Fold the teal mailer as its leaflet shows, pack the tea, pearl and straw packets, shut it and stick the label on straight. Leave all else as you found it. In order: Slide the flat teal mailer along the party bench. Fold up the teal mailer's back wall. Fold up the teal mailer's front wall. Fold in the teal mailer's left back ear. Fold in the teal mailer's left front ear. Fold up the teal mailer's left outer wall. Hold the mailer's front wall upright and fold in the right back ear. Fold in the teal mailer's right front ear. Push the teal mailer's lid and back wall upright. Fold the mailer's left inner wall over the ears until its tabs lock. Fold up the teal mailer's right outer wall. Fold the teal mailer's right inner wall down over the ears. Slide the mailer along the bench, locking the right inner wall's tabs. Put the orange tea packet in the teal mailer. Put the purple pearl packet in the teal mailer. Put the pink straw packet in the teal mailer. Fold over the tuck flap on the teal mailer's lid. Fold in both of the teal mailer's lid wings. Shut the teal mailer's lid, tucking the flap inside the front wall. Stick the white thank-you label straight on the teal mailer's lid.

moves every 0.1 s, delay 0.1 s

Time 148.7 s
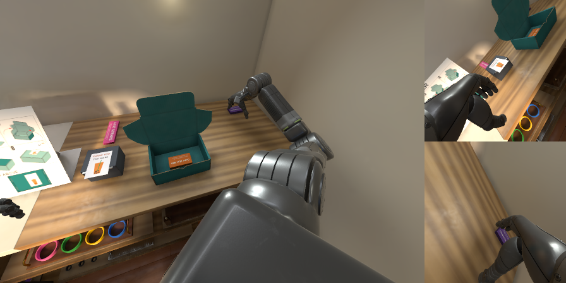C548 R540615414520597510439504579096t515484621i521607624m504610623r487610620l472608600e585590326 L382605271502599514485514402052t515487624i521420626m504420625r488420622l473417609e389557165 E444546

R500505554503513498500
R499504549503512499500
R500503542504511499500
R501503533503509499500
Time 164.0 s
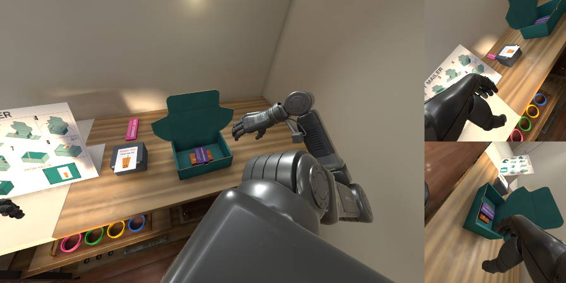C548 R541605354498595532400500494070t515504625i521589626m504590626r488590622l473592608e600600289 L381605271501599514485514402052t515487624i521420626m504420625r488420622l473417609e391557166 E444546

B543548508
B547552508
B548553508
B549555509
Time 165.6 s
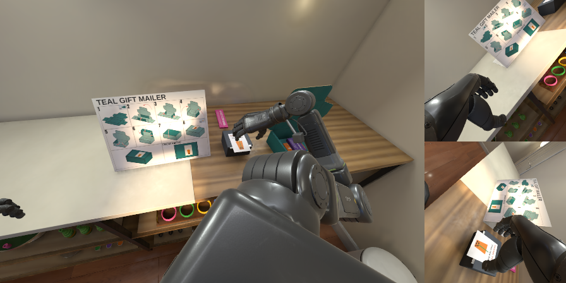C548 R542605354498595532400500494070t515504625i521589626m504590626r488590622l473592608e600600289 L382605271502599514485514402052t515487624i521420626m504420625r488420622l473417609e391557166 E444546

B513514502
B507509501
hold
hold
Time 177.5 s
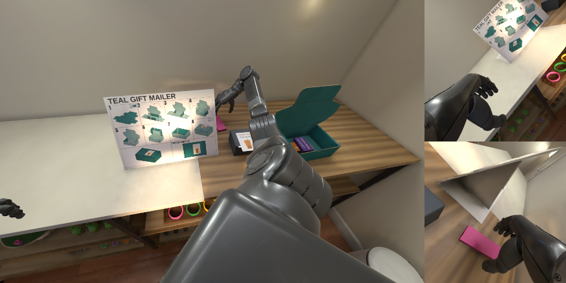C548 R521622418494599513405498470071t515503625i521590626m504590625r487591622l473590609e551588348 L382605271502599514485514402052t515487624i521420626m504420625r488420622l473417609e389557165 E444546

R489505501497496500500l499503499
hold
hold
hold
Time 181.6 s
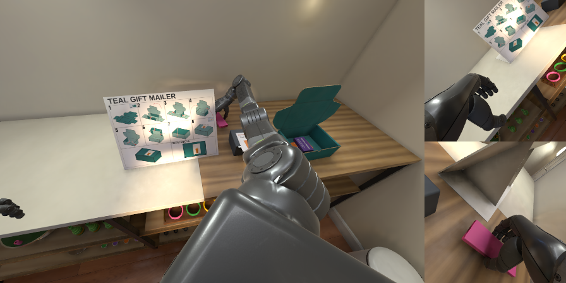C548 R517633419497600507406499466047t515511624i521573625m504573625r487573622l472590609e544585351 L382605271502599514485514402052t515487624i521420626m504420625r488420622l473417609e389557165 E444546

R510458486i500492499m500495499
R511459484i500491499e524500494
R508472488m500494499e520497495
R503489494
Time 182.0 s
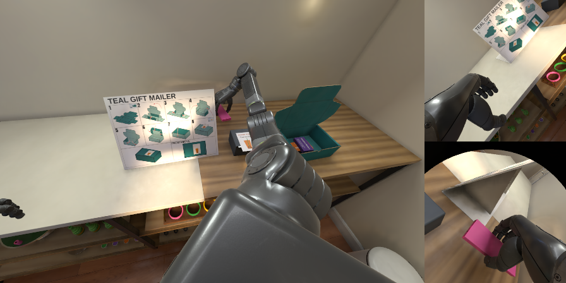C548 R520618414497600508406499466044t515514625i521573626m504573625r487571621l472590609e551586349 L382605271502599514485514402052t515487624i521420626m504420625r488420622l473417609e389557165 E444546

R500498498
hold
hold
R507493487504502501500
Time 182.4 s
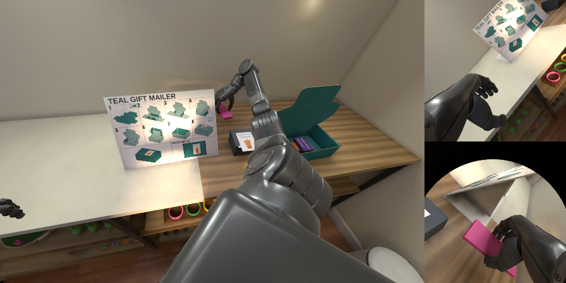C548 R521615413496600507406499466044t515513625i521573626m504573626r487571621l472590609e554586349 L382605271502599514485514402052t515487624i521420626m504420625r488420622l473417609e389557165 E444546

R515487474507504502500
R522483464509506502500
R524482460510507503500e533531463
R525483456510508503500e539525457
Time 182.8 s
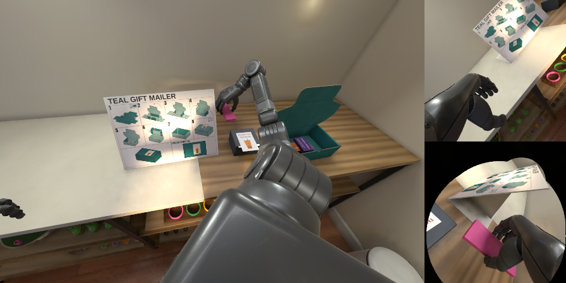C548 R526611405495599516405500470044t515513625i521573626m504573626r487571621l472590609e562594341 L382605271502599514485514402052t515487624i521420626m504420625r488420622l473417609e389557165 E444546

R526486452509509502500e543519452
R526489451507509501500e541513451
R524493450504510501500e541508448
R521494450502511501500e538502448
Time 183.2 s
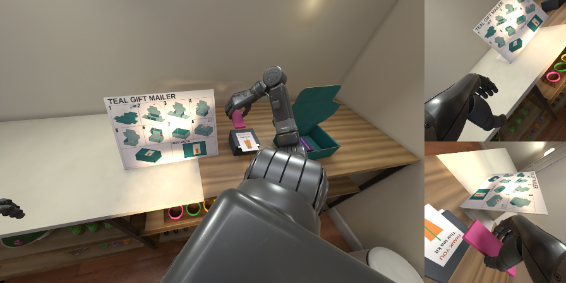C548 R536606388495595529402500482044t515513625i521573626m504573626r487571621l472590609e578603322 L382605271502599514485514402052t515487624i521420626m504420625r488420622l473417609e389557165 E444546

R519494450499513500500e534498447
R519495451498514500500e529496447
R520496456497515500500e522497450
R523498464497516500500e512502456
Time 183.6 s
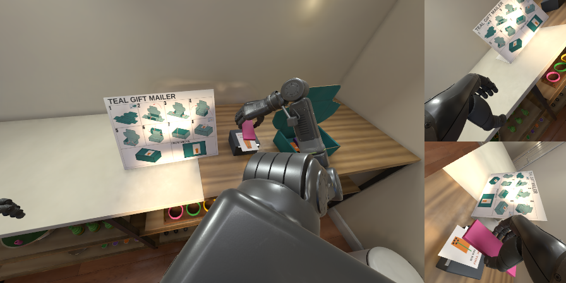C548 R544604368500595531400500499044t515513625i521573626m504573626r487571621l472590609e591603301 L382605271502599514485514402052t515487624i521420626m504420625r488420622l473417609e389557165 E444546

R527498476497518501500
R531499483497520501500
R533500486497521500500t499514498
R533500488497520500500
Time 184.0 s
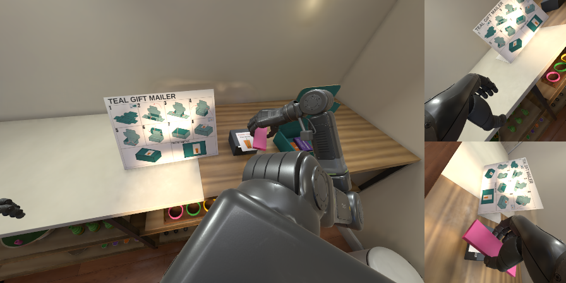C548 R556603356506596527403499525044t515513625i521573626m504573626r487571621l472590609e594605285 L382605271502599514485514402052t515487624i521420626m504420625r488420622l473417609e389557165 E444546

R534501492497520501500
R537502497496520502500
R539503504496520502500
R540504508497520502500
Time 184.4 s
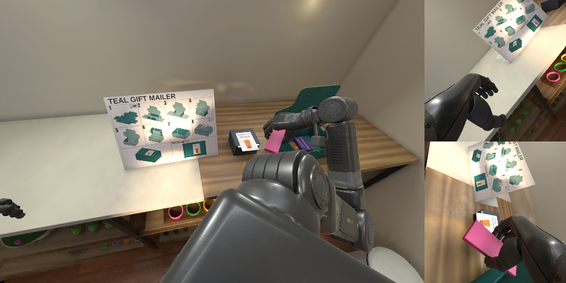C548 R571604353511597520414499551044t514513624i521573626m504573626r487571621l472590609e594605276 L382605271502599514485514402052t515487624i521420626m504420625r488420622l473417609e389557165 E444546

R541504509497520502500t502514498
R541504510497520502500
R542505515497519502500
R542506520497517502500
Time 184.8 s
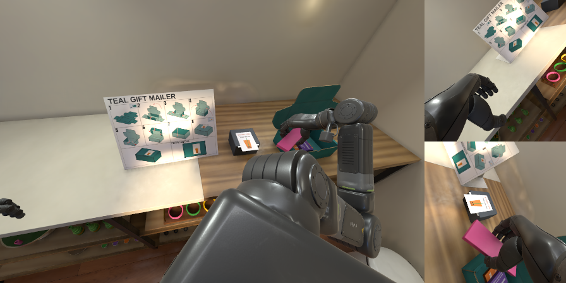C548 R588606355512599512432499573044t515513624i521573626m504573626r487571621l472590609e595604274 L382605271502599514485514402052t515487624i521420626m504420625r488420622l473417609e388557165 E444546

R544507525498516502500
R545507528498515502500
R545507529499515502500
R540510527499514502500
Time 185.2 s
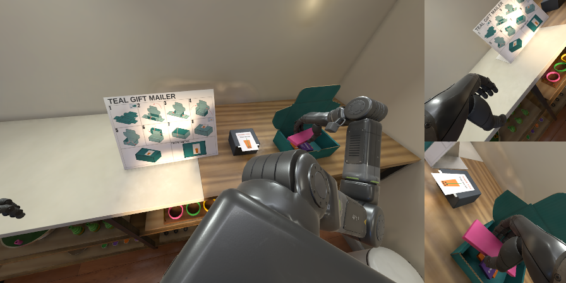C548 R606609364510599505450500587044t515513624i521573626m504573626r487571621l472590609e598600280 L382605271502599514485514402052t515487624i521420626m504420625r488420622l473417609e388557165 E444546

R529520519499510501500
R516530511500506500500
R505535505e489516500
R500534502
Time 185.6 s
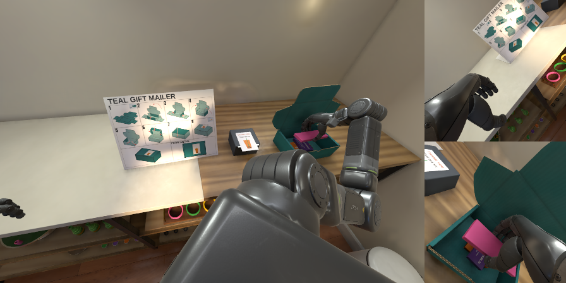C548 R619617372508600502464500593044t515513624i521573626m504573626r487571621l472590609e598599285 L382605271502599514485514402052t515487624i521420626m504420625r488420622l473417609e388557165 E444546

R498528500
R499521499500500500500
R499510500
hold
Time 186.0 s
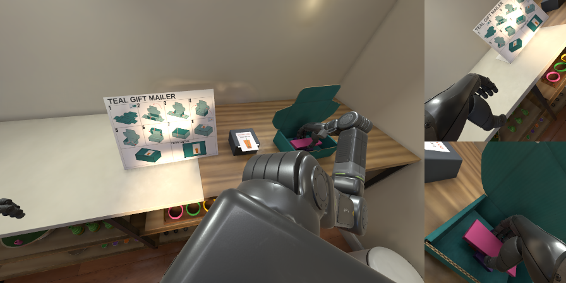C548 R619629373508600503464500593044t515513624i521573626m504573626r487571621l472590609e595604284 L382605271502599514485514402052t515487624i521420626m504420625r488420622l473417609e388557165 E444546

hold
R499500500t500512499i499493499m501496499
Rt500506500i500497500m500498500
Rt500499500i501500500m499500500
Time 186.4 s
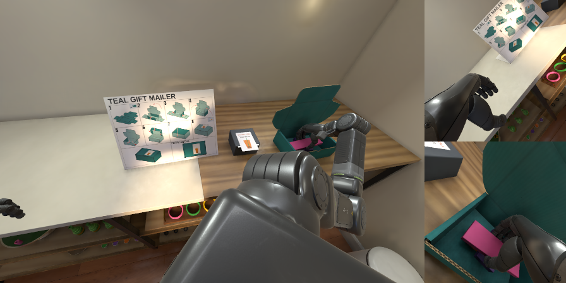C548 R619630373508600503464500593044t516513624i521573626m504573625r487571621l472590609e595604284 L382605271502599514485514402052t515487624i521420626m504420625r488420622l473417609e388557165 E444546

Ri500501500m500501500r500501500l500501500
Rt500499500i500502500m500502500r500502500l500502499
Rt500499500i500503500m500503500r500503500l500503499
Rt500497500i500505500m500504500r500505500l500505498
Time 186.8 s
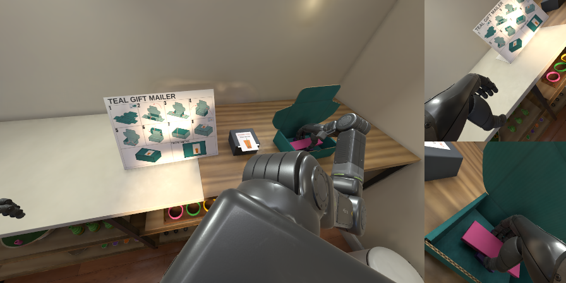C548 R619630373508600503464500593048t516511624i521574626m504574626r487572621l473590609e595604284 L382605271502599514485514402052t515487624i521420626m504420625r488420622l473417609e388557165 E444546

Rt500492500i500515499m500512500r500513500l499509496
Rt500493500i500517499m500511500r500513500
Rt500497500l500505498
R498498500t499502500i500501500l500502499
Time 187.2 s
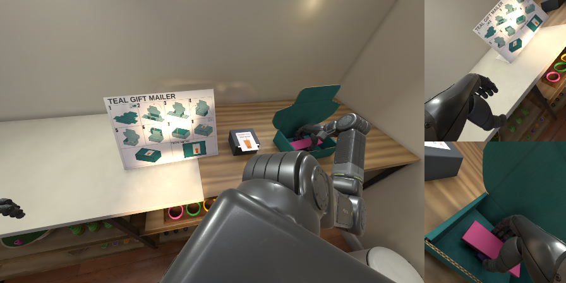C548 R619630373508600503464500593066t516504625i521588625m504585626r487584621l472595607e595604284 L382605271502599514485514402052t515487624i521420626m504420625r488420622l473417609e388557165 E444546

R499485498501497501500i500496500
R500468495502494503500l500498501
R504456492503491504500l500497501
R508456489503490505500l500496502
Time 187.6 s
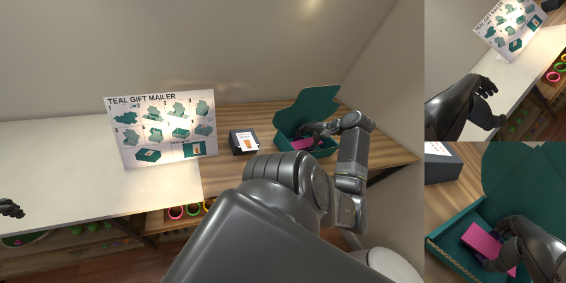C548 R619625372506600504461498592066t515506625i521588625m503587626r487587621l472597606e596602285 L382605271502599514485514402052t515487624i521420626m504420625r488420622l473417609e388557165 E444546

R516460486503491505500l500496502
R523465483503491505500l500496501
R528468481503491505500l500497501
R529469482502491505500
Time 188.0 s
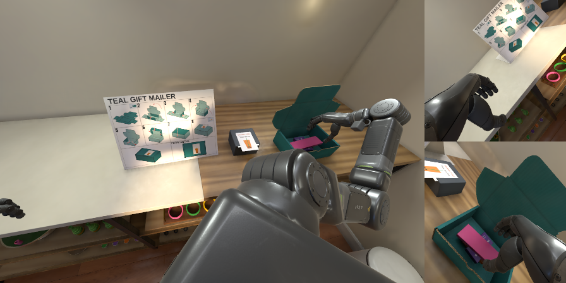C548 R625609367498600509450491586066t515506625i521588625m503587626r487587621l473591608e602593286 L382605271502599514485514402052t515487624i521420626m504420625r488420622l473417609e388557165 E444546

R521477487502493503500
hold
R500497499500499500500
R498499500
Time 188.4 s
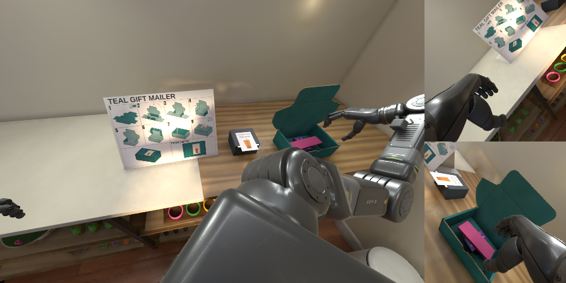C548 R634600362492599512442486580066t515506625i521588625m503587626r487587621l472590609e606585288 L382605271501599514485514402052t515487624i521420626m504420625r488420622l473417609e388557166 E444546

hold
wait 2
R498499500
R496499500 B499499499
R494499501 B498498498
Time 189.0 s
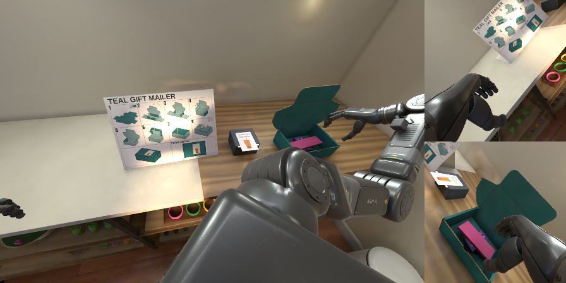C548 R634600362492599511442486580066t515506625i521588625m503587626r487587621l472590609e606584288 L382605271502599514485514402052t515487624i521420626m504420625r488420622l473417609e388557165 E444546

R492499502 B497497497
R490499503500499500500 B496496496
R487498503 B495495495
R485498503500498500500 B494494493
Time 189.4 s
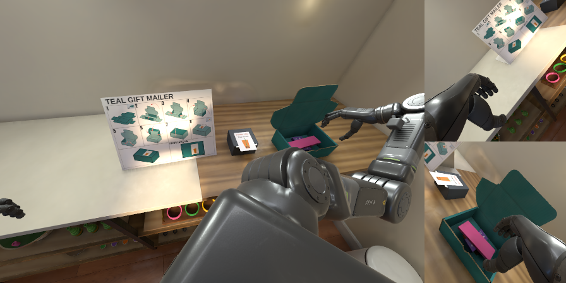C548 R631600363492599511442486580066t515506625i521588625m503587626r487587621l472590609e605586288 L382605271502599514485514402052t515487624i521420626m504420625r488420622l473417609e388557165 E444546

R483499504 B494493493
R481499504500498500500 B493492492
R478499505 B492491492
R477499505500498500500 B491491490
